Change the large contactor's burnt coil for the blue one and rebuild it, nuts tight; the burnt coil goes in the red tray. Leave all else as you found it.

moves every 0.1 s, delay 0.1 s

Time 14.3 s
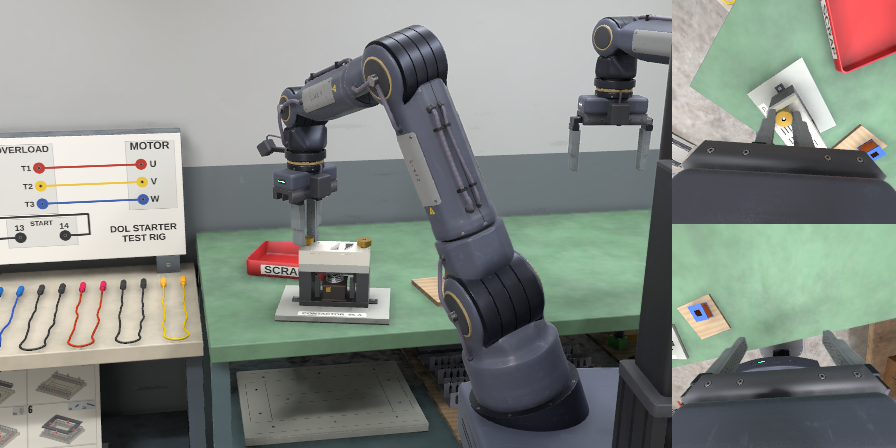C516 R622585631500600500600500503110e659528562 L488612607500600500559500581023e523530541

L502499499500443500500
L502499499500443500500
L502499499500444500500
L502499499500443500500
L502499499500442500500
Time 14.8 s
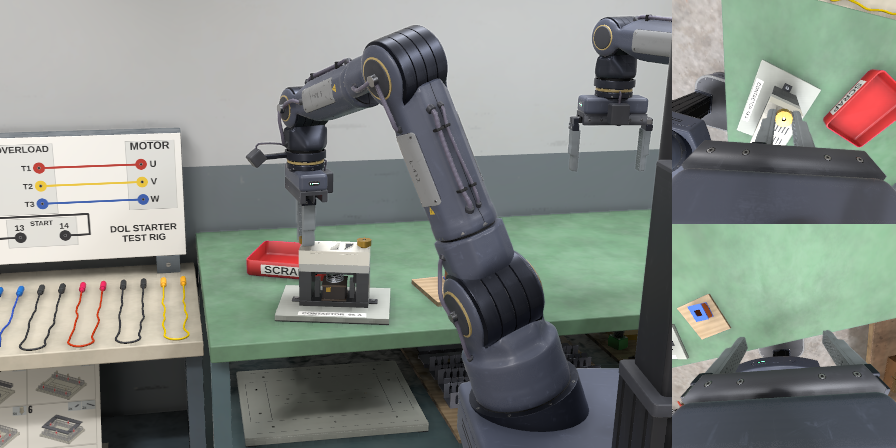C516 R622585631500600500600500503110e659528562 L488612607500600500463500593023e523530541

L502499499500443500500
L502499499500443500500
L502499500500443500500
L501499500500447500510
L501499500500463500509
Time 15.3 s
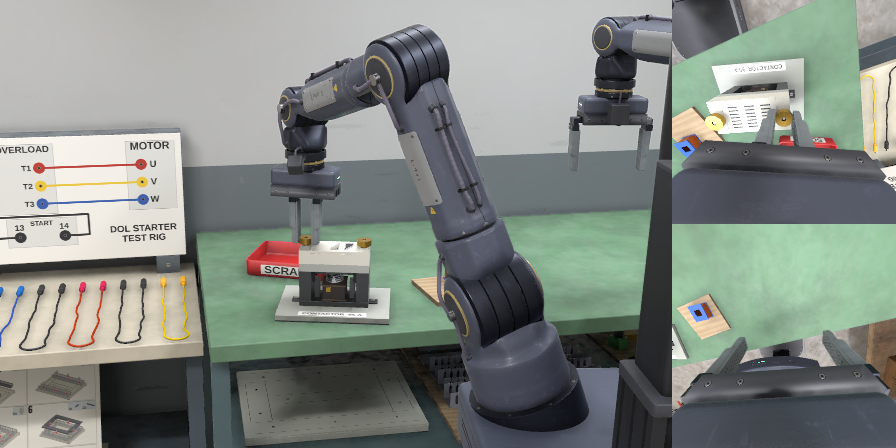C516 R622585631500600500600500503110e659528562 L488612607500600500400500505023e524529541

hold
L501499500500515500500
L501499499500541500500
L501499498500554500500
L501499498500557500500
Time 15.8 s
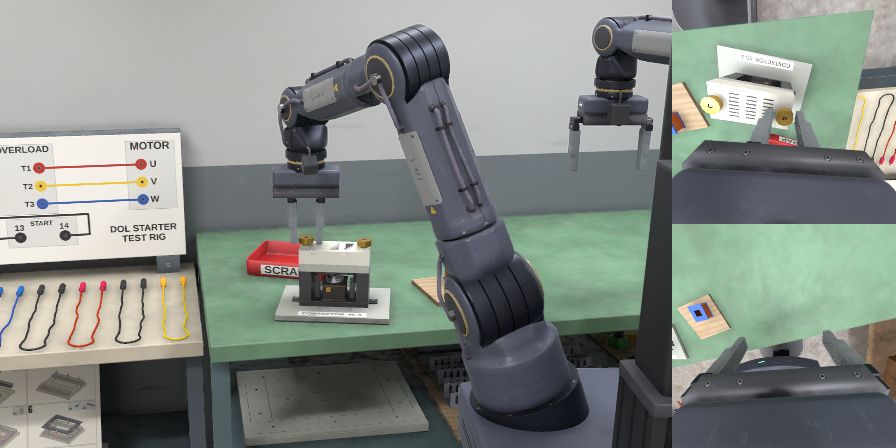C516 R622585631500600500600500502110e659528562 L488612607500600500400500508032e524530542

L501499499500557500500
L500499499501557500500
L500499499501556500500
L501499499500557500500
L501499499500557500500
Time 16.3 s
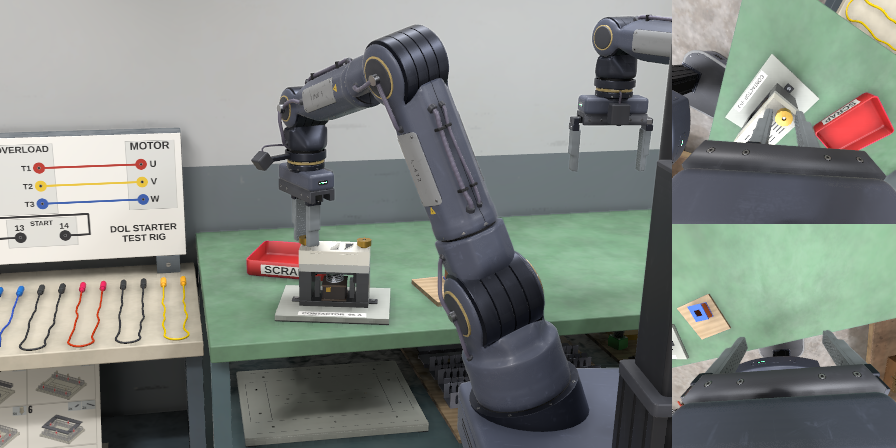C516 R622585631500600500600500502110e659528562 L488612607500600500466500594032e523530541

L501499499500557500500
L501499499500556501500
L501499499500556501500
L500499499500556500500
L500499499500556500500
